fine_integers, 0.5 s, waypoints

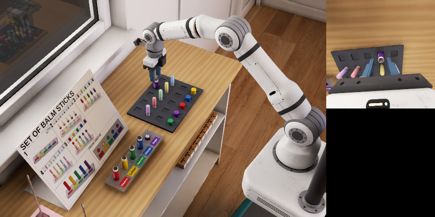R 716 13 876, -1 0 -100, 16 -99 0, 36. Camera -202 1101 2148, 44 -54 -72, -78 -63 0
71586,1296,87592,31282,2544,-223,3580

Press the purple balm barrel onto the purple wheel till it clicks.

71431,1158,84376,31283,2539,-223,3580
